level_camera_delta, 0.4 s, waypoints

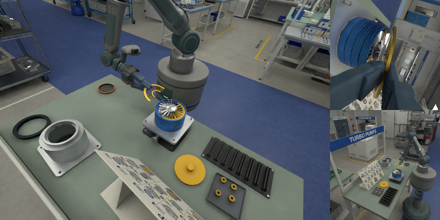R -36 436 604, 82 28 -51, 26 -96 -11, 3. Base. Camera 647, 7 69 72, 100 -10 0

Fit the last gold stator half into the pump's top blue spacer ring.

R499529499502508493497 B500500500
